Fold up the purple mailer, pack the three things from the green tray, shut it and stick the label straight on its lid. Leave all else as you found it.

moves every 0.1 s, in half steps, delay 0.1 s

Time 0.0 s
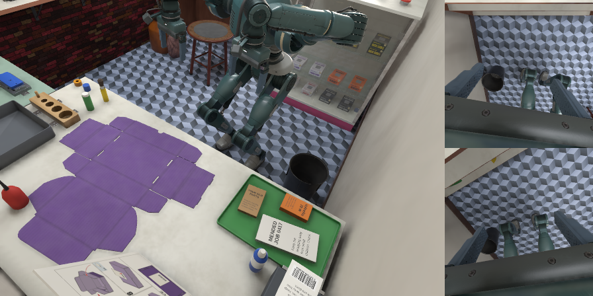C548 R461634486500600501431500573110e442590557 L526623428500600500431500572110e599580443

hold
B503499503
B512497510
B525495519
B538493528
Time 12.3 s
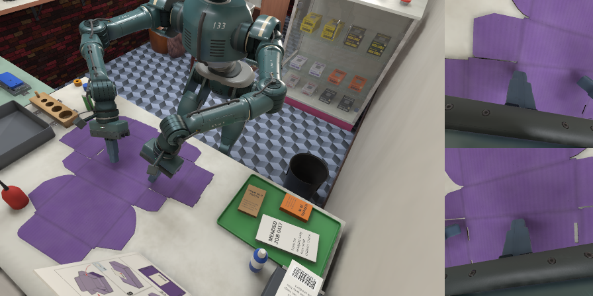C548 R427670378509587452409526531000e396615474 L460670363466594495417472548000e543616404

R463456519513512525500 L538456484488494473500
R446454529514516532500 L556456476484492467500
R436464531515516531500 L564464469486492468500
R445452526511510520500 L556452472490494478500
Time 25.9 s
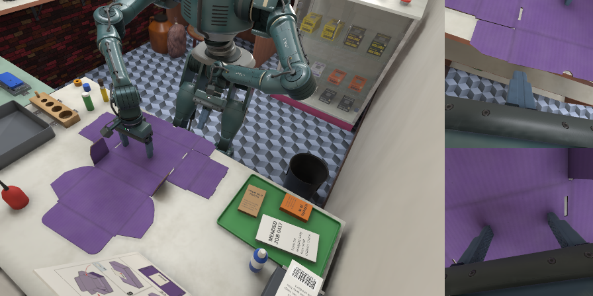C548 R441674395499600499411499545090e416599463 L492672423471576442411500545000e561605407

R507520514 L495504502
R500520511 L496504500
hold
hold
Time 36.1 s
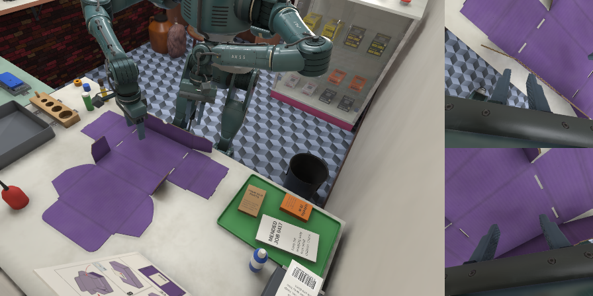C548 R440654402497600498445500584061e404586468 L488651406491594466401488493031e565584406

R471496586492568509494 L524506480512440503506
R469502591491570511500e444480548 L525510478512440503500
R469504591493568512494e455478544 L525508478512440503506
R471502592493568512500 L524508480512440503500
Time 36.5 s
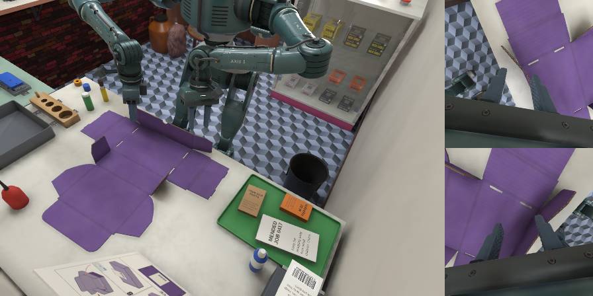C548 R435653420487599495492504600048e392581478 L493652402503596473414488450044e566586406

R471504588493564512500 L523508482510444502500e508506501
R480504557497542507500 L514506489506464502500e502500501
R493502521
hold
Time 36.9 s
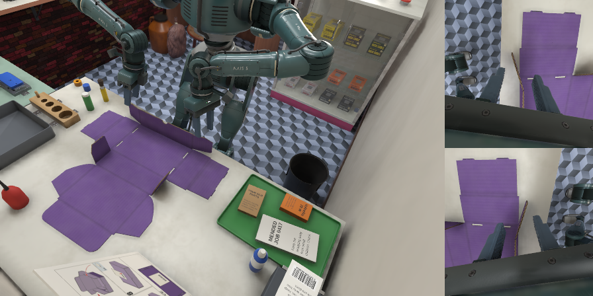C548 R430653435479598497528509596046e387580484 L497653399509598480436491424046e567586406

hold
R499524497502500501495 L502524496503502499496
R497546497503500499490 L502548494503502497490
R496552494 L502554494
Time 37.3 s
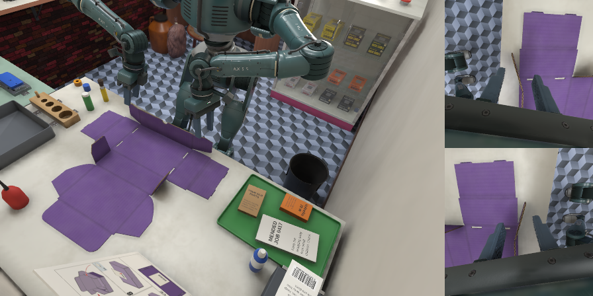C548 R430656435479598498528508596037e387583483 L497656398509598482435492424038e566589406

R498538495501500498488 L500540496500500500488
R496520494 L496522494
R496506489500498500484 L494506489500502500485
R493500486500496500500 L490498487500504500500
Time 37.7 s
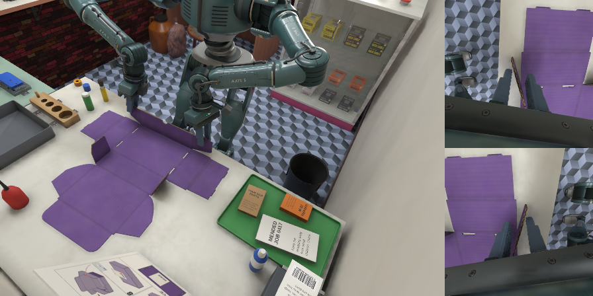C548 R429663433480598499528507596020e388586482 L497663397510598482435492424019e565592406

R493498486500496500484 L493498486500504500485
R493498486 L493498486500504500500
R495500487499492502500 L492500488500508500500
R493500482501466503500 L489500486499532497500
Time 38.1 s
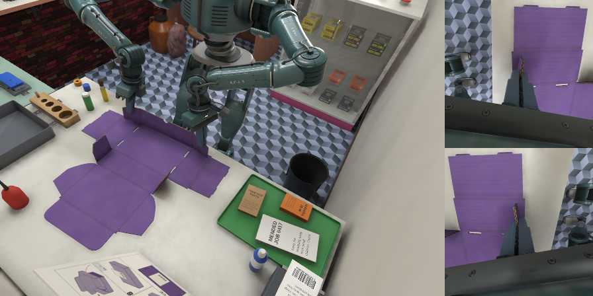C548 R428663430480598498526507596002e388586482 L495663394509598482433493427002e564591406

R494498478502440505500e504488495 L483498484497560497500e496486498
R500498476501428507500e504486495 L478498486495574496500
R504498476501424507500e504492495 L477498488496576494500
R506498476504424506500e503492497 L476498494496576494500
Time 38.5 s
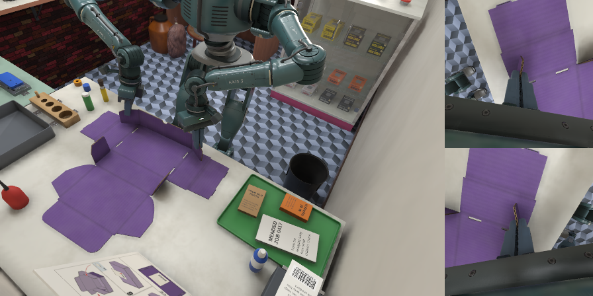C548 R427662426479597491483506598002e389584481 L491663391503597477408494461002e563589405

R510500476504424506500e504492495 L476500496496576494500
R514500478504424506500e503492497 L476500500496576494500
R515498480502424505500e500494500 L475500502495576496500
R518500484502424505500e500498500 L475500507496576494500
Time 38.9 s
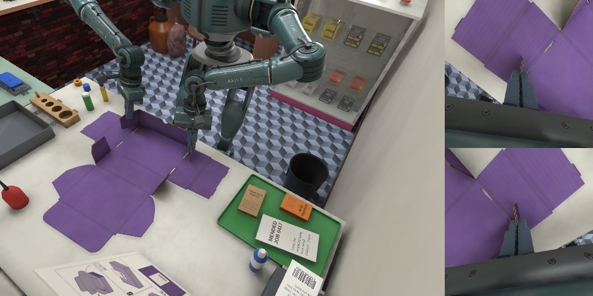C548 R430662421483597482433502574002e390583480 L486662391494597476401498516002e562588405

R522500485502424505500e500494500 L477500507496576494500
R522502490504424506500e500498500 L482500512496574494500
R523500493504424506500e500498500 L483500514498576495500
R523500497502424505500e499494502 L484500517496576494500
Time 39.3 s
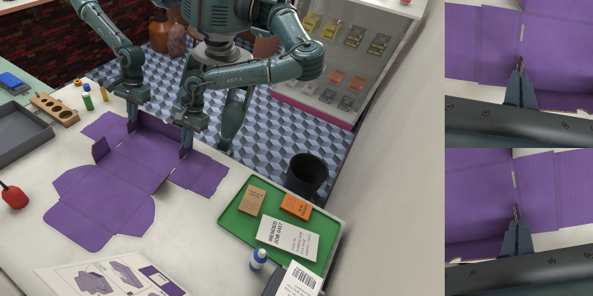C548 R434662418491597477404498528002e390582480 L481662393485597480424502565002e561586405

R523502501502424505500 L487502520495576496500
R522502505504424506500 L490502522496576494500
R523502508504424506500 L495502522496576494500
R521502511504424506500e500498500 L499502523496576494500
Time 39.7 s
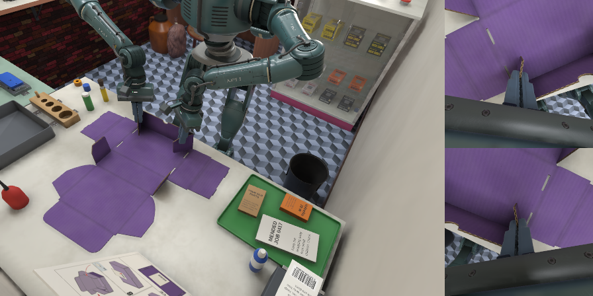C548 R440662418501597476404494473002e390582480 L478662398480597488470506595002e561586405

R518502514503428503500e499494502 L501502522498572495500
R509500510503454503500e496496505 L503502514499546497500
hold
L505500498500504500500
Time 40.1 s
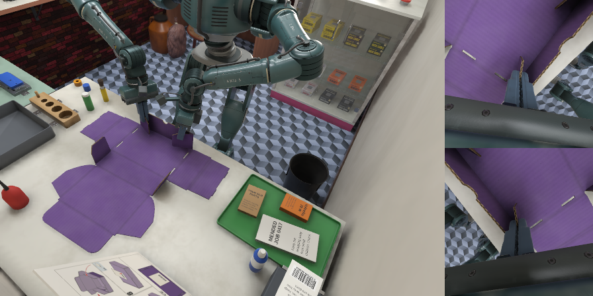C548 R443662419506598479422492438002e391581479 L477663402479598495510507599002e561586405

hold
hold
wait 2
R495502502501504498500 L504500495500496500500
R486500496500530496500 L504500486501468503500
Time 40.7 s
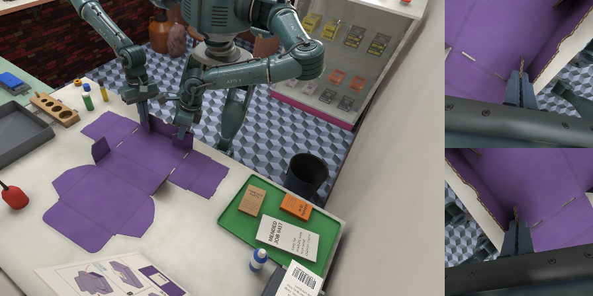C548 R443662419506598479422492438002e391581479 L477663402479598495511507599002e561586405

R477500492498562495500 L506498476503438503500e504496500
R470500494498578495500 L510498472504422506500e504496500
R469500495498582495500 L515498471504418506500e504500500
R468500499498582495500 L516500472504418506500e504502500
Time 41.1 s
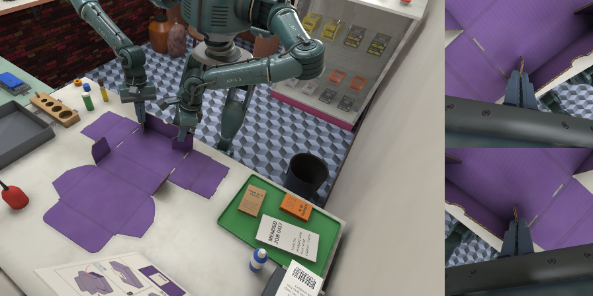C548 R440662418500597476403494476002e390581480 L478662397480597488467505594002e561586405

R466500503498582495500 L520500474504418506500
R469500506498582495500 L523500477505418504500
R472500510498576495500e500500500 L523500482505424504500
R480500506499550497500 L516500487501450503500
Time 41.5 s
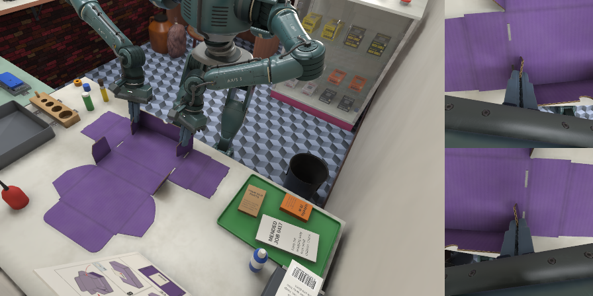C548 R434662418490597477406499534002e390582480 L482662393486597480420501560002e562587405

hold
R497500501500504500500 L503500497500496500500
R497500501
R503492499503500503500 L506500496503500503500
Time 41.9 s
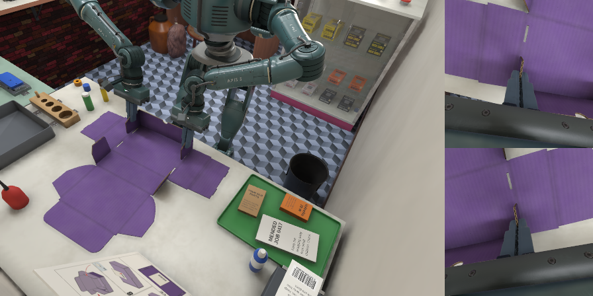C548 R432662418488597478412500548002e390582480 L483662392488597478412500548002e562587405

R523458488511500520500 L523502488513500521500
R546418474520500539500 L542502479522500540500
R560396467528500551500 L545504478528502551500
R562394468528500556500 L534508482529502554500
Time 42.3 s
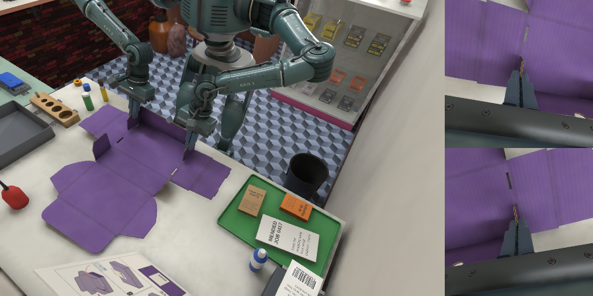C548 R439651415470595488414478547002e407574467 L488662389470595488414478546002e579591410

R562404468526500555500e667462437 L523510486528500551500
R567414466525500552500e674480456 L523512486527498549500
R547444477516500533500 L516510489516500533500
R514484493 L507504494506500511500
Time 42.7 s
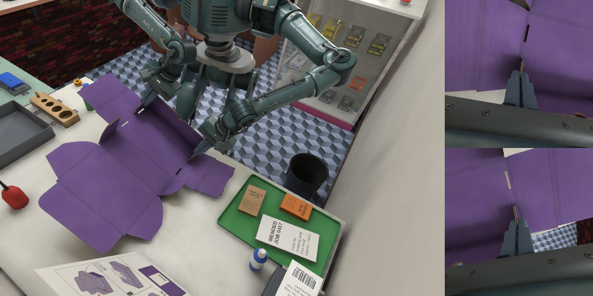C548 R452631408437578507430440539002e439569457 L493664386438578506429441538002e591598417

R467530512489498484500 L491498505491500481500
R436568527477498462500 L480492511480502461500
R428592534472500449500 L474492515474502449500e434458460
R435602533473500447500 L474496515475500448500e420458459
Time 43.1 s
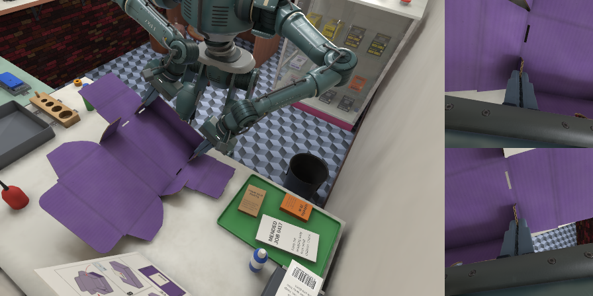C548 R445639411451587498421456543002e416570463 L491663387452587498421457543002e583592412

R449608528473500447500 L477498514472500449500
R459606524473500447500 L477494514472500449500
R466572518472500449500e397554591 L471460516472500449500
R471530516472500449500e411538599 L466416518470500448500
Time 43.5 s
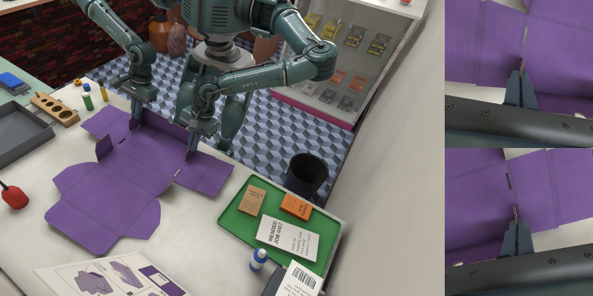C548 R435661417487597478412500548002e390583480 L486661390488597479412500548002e561584405

R474506515473498447500e420538609 L457392525470500448500
R477508514474498445500e437546605 L446396529470500448500
R477512512474498445500e451546603 L435404533470500448500
R479512513475498448500e465546591 L434414537471500450500e343434560
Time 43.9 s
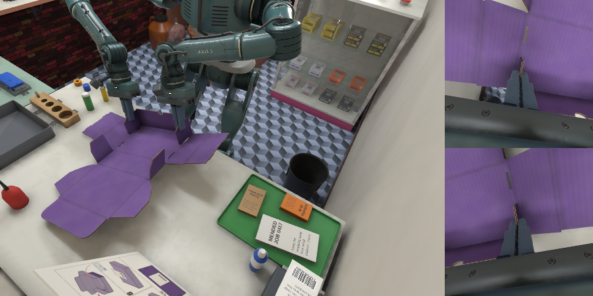C548 R430663420524588458420542543002e375591503 L476640395525588459421543543002e530570408

R483510508484500467500 L453446528481500468500e394450552
R495504502496500489500 L483484508493502491500
R511498494510498517500 L528532482509502519500
R520494489523498538500 L559570465521502542500
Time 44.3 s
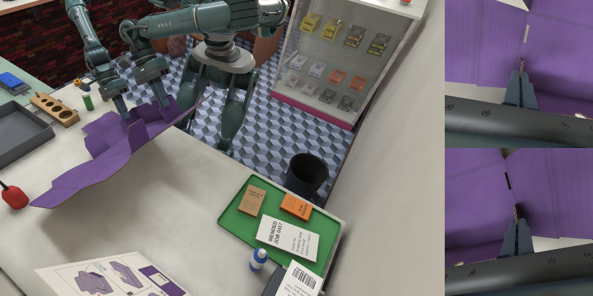C548 R428664421538578450429559539002e374593508 L469631400539578451430560538002e521565413

R525494487529500550500 L568592464526500551500
R525494487529500554500 L562602468528500551500
R524498489527500553500e569460392 L549606473528500551500
R523498488524502550500e579460399 L540604478527500549500
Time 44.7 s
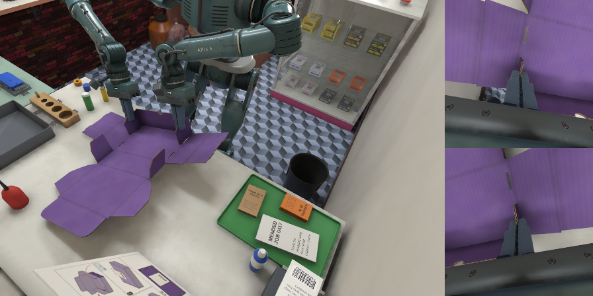C548 R432662419506595469414521546002e385584486 L482650392507594468414522546002e554577405

R515500491516502533500e557480435 L525568487517500531500
R504500495505500513520e524496475 L511526494508502512520
hold
hold
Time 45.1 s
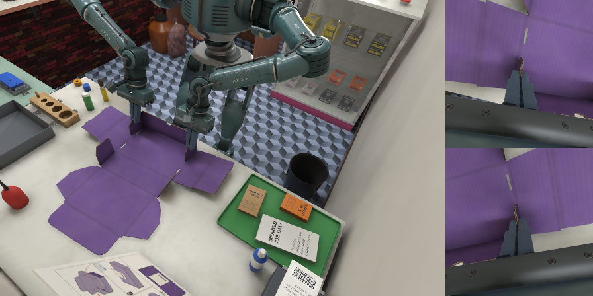C548 R435662417487597479412499548009e392582478 L486662390487597478412499548007e564584405

hold
hold
hold
hold
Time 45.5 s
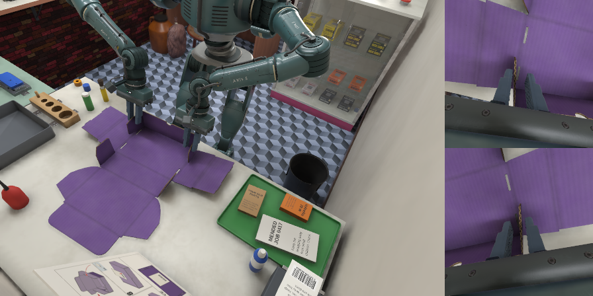C548 R435662417488597478412499548022e392582478 L486662390488597478412500548022e564584405

hold
R503474499500504500504 L499464493501494498500
R506450496500508500515 L495434482503490499503
R512450481501506498500 L484446456505494498500
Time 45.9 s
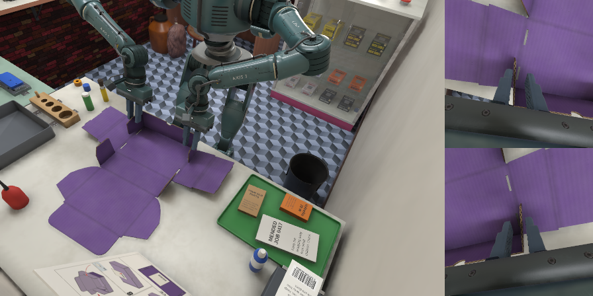C548 R435657417487597478414500550032e392579478 L486655388489597479411500545025e564581406

R521470466503502499520 L474482430509500495500
R528488451503500499500 L465502415511502494500
R531496444503498499520 L466506413509502495500
R532498442503496499500e549504462 L468504414509504495500
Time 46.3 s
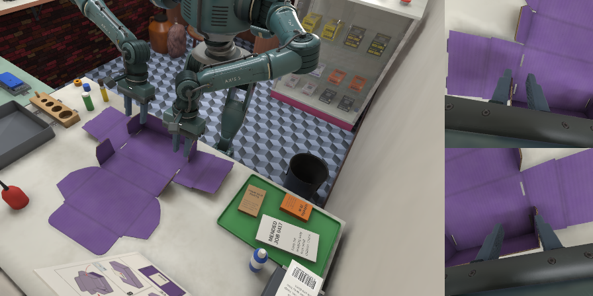C548 R441653407488597480414499551060e399579472 L479653372493599486411500545025e553583404

R534500443503496499520 L468504414509504495503
R528502451 L471504426506502496500
R521502461501498498500 L475504441504502495500
R519500467 L479502447504502495500
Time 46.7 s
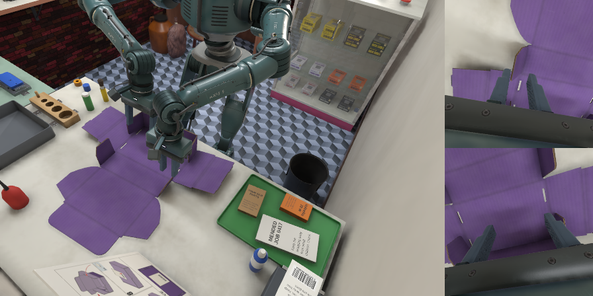C548 R446653397489598482413499549080e409581465 L473654357496600492412500547028e535587406

R515500476500498500500 L486502463
R507500488 L494502484
L500500496
hold
